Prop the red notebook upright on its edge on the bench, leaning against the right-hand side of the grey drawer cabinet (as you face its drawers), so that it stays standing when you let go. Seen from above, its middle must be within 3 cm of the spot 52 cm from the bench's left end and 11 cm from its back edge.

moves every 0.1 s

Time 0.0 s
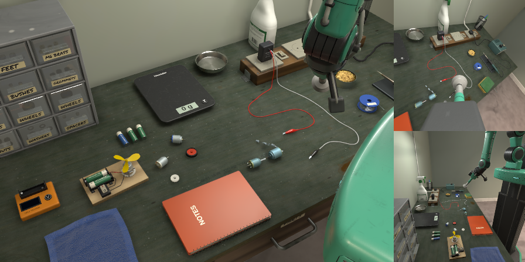C545 R566633423525577559594467502040e558503369

hold
R498502497500499500500
R493504492500498501500
R485508484500496502500
R476512477500493502500
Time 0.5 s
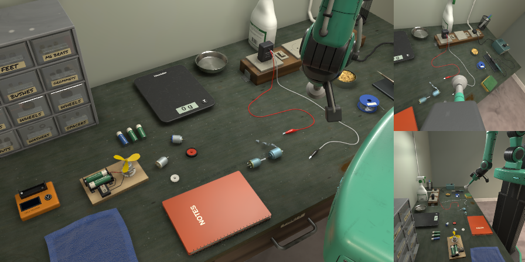C545 R561635418521577560595469506040e555504368

R469516469499490503500
R464519465498487504500
R462520463497485504500
R462521462495484503500
R463520462494484503500
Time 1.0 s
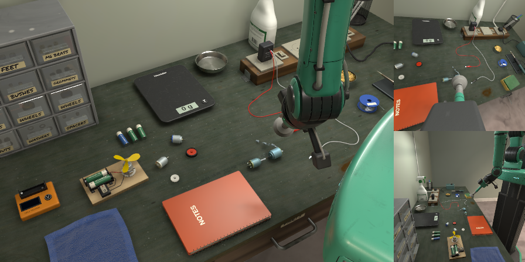C545 R541646399502581559592474531040e542511360

R463521463493483502500
R463521464492483501500
R463521464491483500500
R464522464490483499500
R464524464490483497500
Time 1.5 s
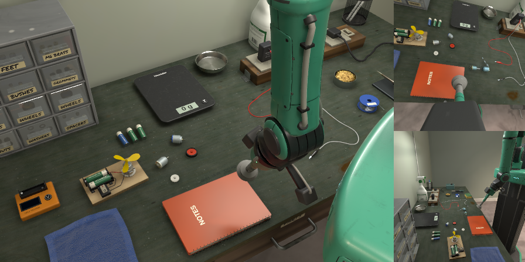C545 R521658379487588545577480561040e531517350

R463525465490485496500
R463526465490487496500
R467527468491489497500
R472528472492493497500
R480525479494497498500
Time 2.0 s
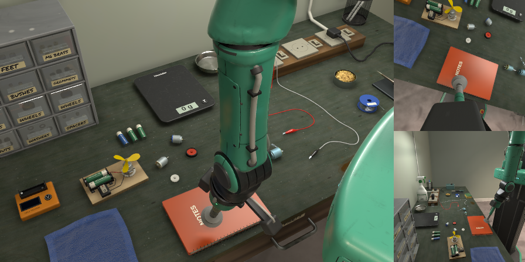C545 R503672362487595529563485577040e519527342

R488521488496501499500
R495513496
R499505499498501501500
hold
hold
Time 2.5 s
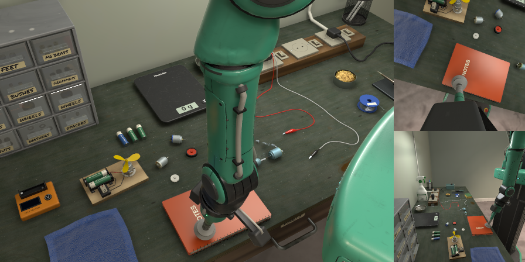C545 R501677360487596526564488576040e516533342

hold
hold
R501499501
R502499501
R502499501
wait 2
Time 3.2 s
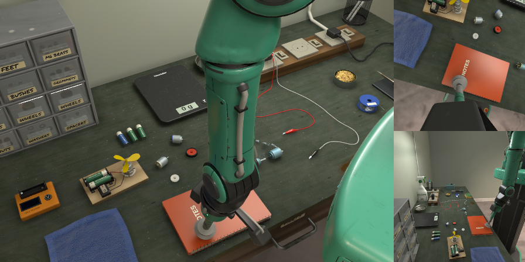C545 R501677360487596526564488576040e516533342

R501503502500500500460
R500506504500501500500
R500508504
R500507504500501501500
R501507503
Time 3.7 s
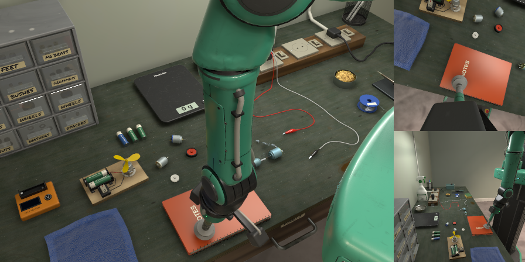C545 R501680361487596526565488575000e515536343

R501507501
R501506500
R501505500
R501505500
R502504500
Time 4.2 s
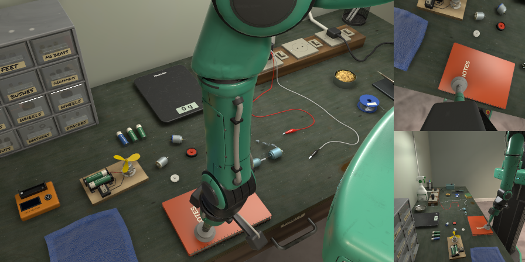C545 R501683361487596526565489575000e515539344

hold
hold
hold
R498501502
R498500502
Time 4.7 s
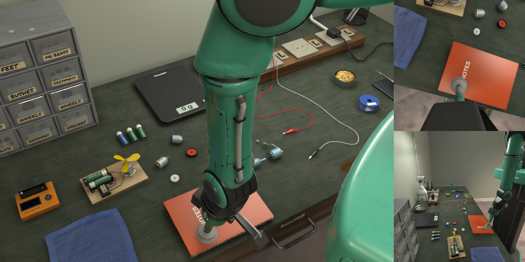C545 R501684361487596524565489575000e515539344

R497494504
R496485506
R493473511502500502500
R490463515501500504500
R487457520500500508500
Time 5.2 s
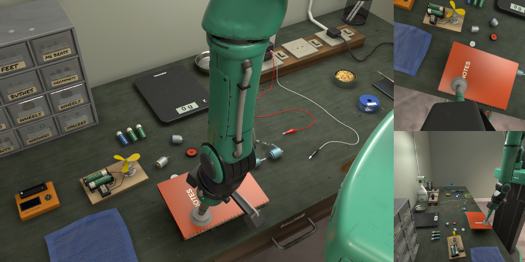C545 R498671366483595525565492575000e519529347

R485457523499500511500
R486463522498500513500
R486471519498500513500
R487476518498500512500
R488479517498499511500
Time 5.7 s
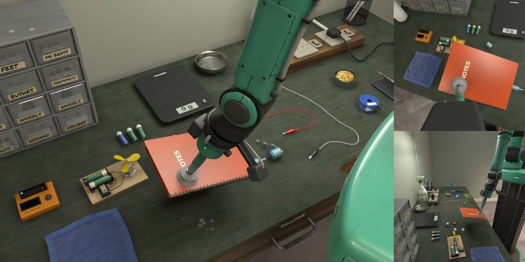C545 R491653377462590520565511576000e538517353

R489482516498499510500
R489483515498499510500
R485478520496499511500
R481473525494499514500
R478470530493498515500
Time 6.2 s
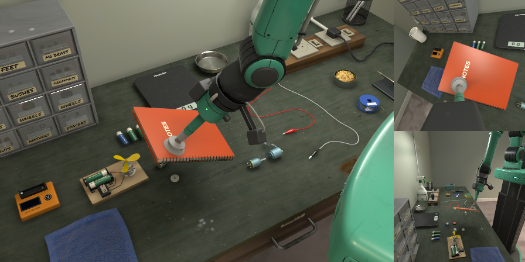C545 R484642387442581510558532575000e544513362

R477470531492498515500
R476470532492498515500
R475472532492499515500
R474473533492499514500
R474475533492499514500
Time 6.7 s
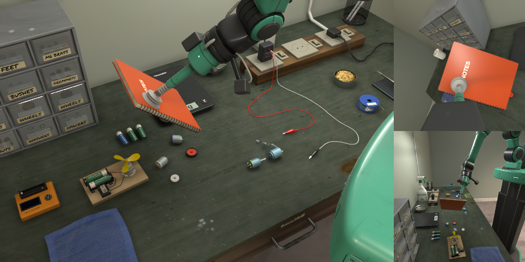C545 R472627405423563494543559569000e546514377

R474476534492499514500
R474477535492500514500
R472478535492500515500
R472480534491500515500
R472481534491500515500
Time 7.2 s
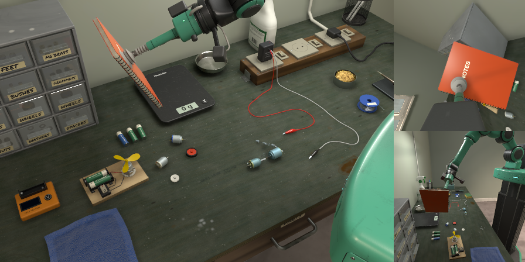C545 R459615424410539482522579557000e545526391

R471482535491501514500
R469483536492501514500
R467483537492501513500
R467485535494502510500
R467486533496502507500
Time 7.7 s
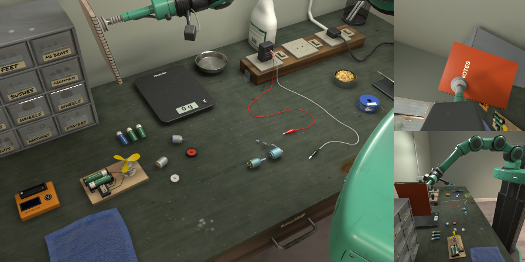C545 R443607443404516476504589545000e540549401

R472489526
R479493518500502502500
R487496511
hold
R497499501
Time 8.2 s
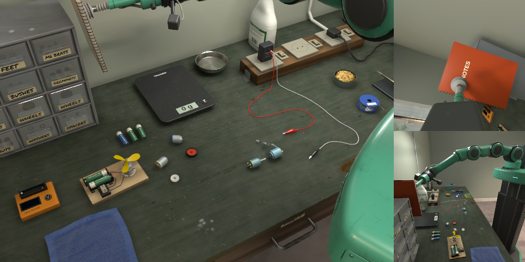C545 R436604450404513476501590544000e538563403

R498499500500502500500
R498500500
hold
hold
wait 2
R496501500
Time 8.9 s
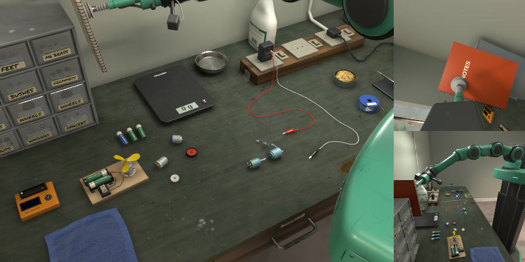C545 R436604449403513477502590543000e538562402

hold
hold
R498500501
hold
hold
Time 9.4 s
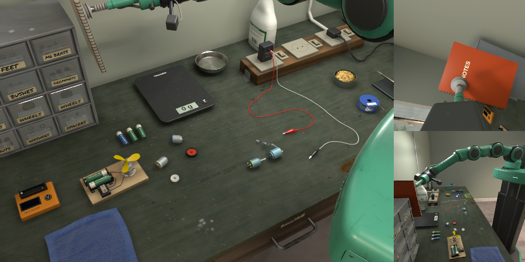C545 R435604450404513477502590543000e537563402

R500500500
R501499501500501501500
R502498503
R503497503
R502498502
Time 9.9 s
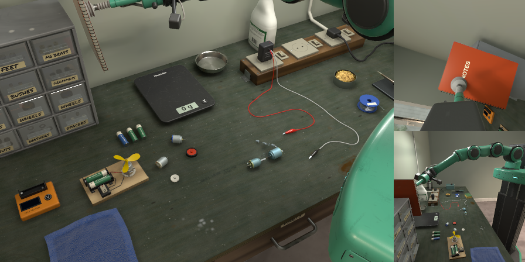C545 R437603451403512477501590543000e538563403

hold
R499500500500500500500
hold
R498500500500501500500
hold
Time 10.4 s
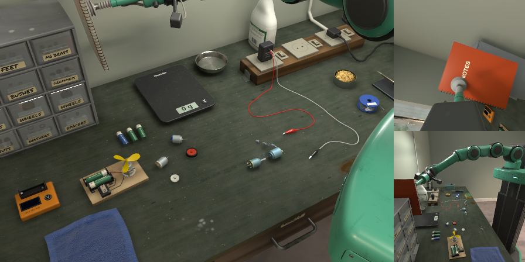C545 R437603451403512477501591542000e538563403

hold
R498503500
R499508500e503512502
R499515500e503518502
R498521500e502522503
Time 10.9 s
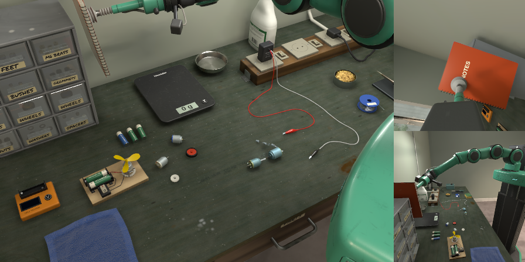C545 R437608451403512477501591542000e539567403

R498524500e502525503
R498528500e502528503
R499526500e502526503
R499522500e502521503
R499519500e502519503
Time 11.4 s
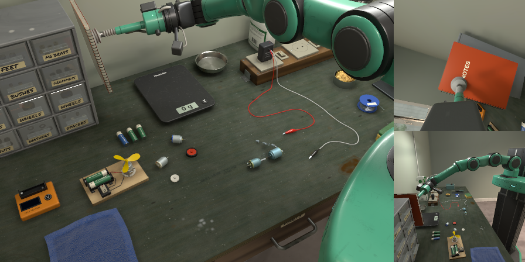C545 R437621451403512477501591542000e539581403

R499518500e502519503
R498518500e502518503
R498518501e502518503
R498519500e502519503
R499519500e502518503
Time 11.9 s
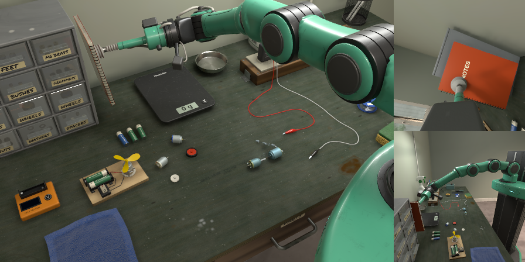C545 R437632451403512477501591542000e539591403

R499516500e502517503
R499516500e502516503
R498514500e501515503
R498515500e501515503
R499513500e501513503
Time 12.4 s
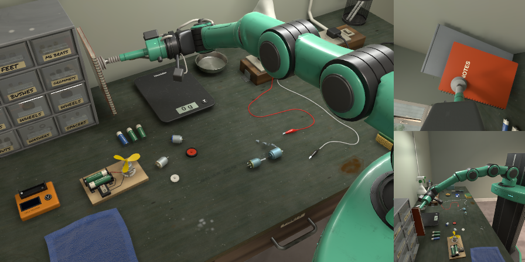C545 R437640451403512477501591542000e539599403

R499508500e501508503
Re502502502
hold
hold
hold
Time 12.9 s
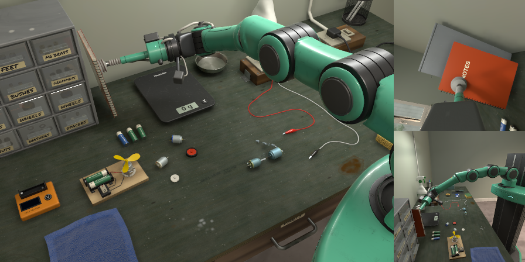C545 R437641451403512477501591542000e539601403

hold
R498503500
R497505500500501501500
R497506500
R498506500
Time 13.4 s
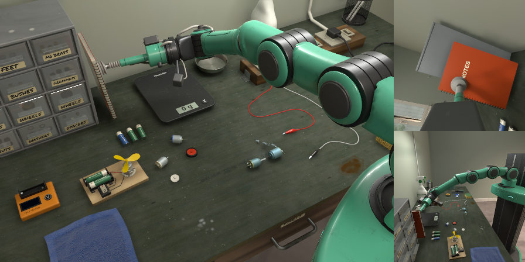C545 R436643451403511477500591542000e539604403

R498506500
R498506500
R498506500
R499506500
R499506500
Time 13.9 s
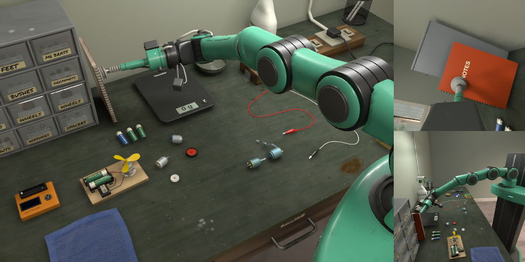C545 R436646450403511477500591542000e539607403

R499505500
R499506500
R499506500
R498505501
R498506500
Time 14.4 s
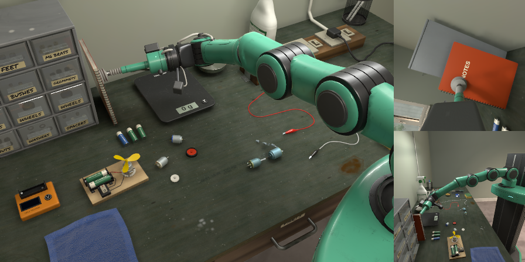C545 R436648451403511477500590543000e539611402

R499500499500501500500
hold
hold
hold
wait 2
R497500500500501498500
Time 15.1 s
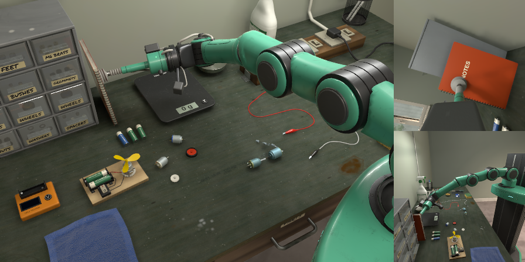C545 R437648450403511477500590543000e539609402

R495501499501501497500
R495501499502501497500
R495502499501501498500
hold
hold
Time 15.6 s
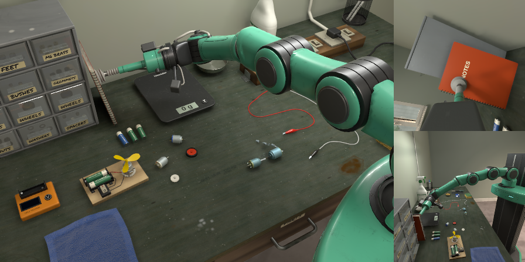C545 R435648450404515477503590544000e538607402

hold
R499501500500499499530
R500501500
R501501501
R502500501
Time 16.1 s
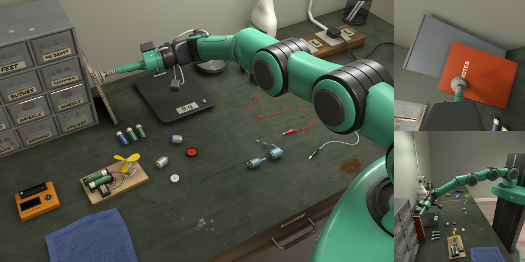C545 R435649450404516476504589545040e538608402

R507498502
R511497502
R515495501
R519492500
R525489498
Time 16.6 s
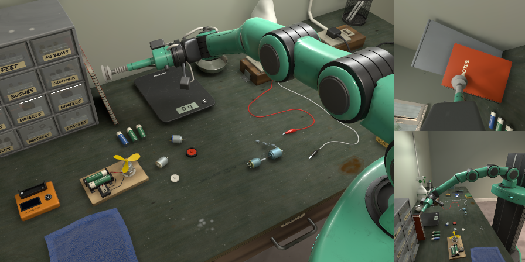C545 R442647451404515477504590544040e541601404

R530485496500500500500
R531480493
R530480490
R525481489
R520484490
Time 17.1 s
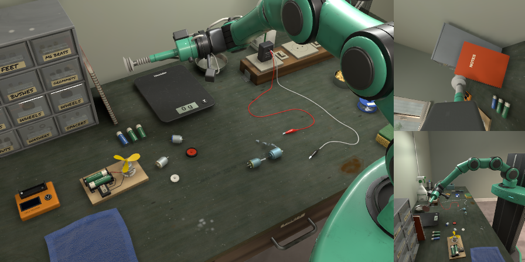C545 R457637447404515478504590544040e548581404

R515487493
R510491495
R505495497
R502498498
hold
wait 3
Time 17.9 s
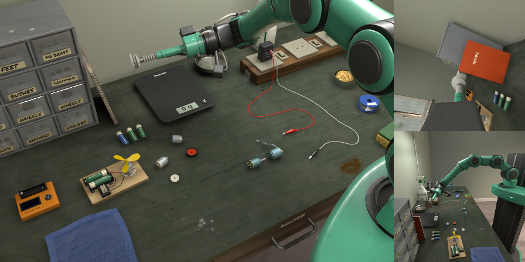C545 R460634445404515477504590544040e550575402

R502498499
R503497499
hold
hold
hold
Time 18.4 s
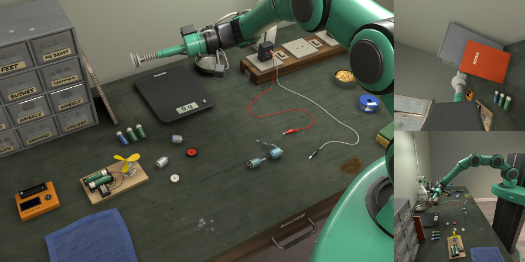C545 R461634445404515477504590544040e551575402

hold
hold
hold
hold
hold
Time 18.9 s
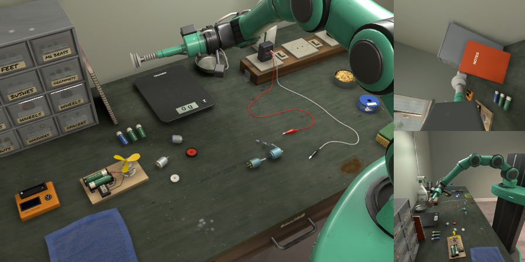C545 R461634445404515477504590544040e551575402

done
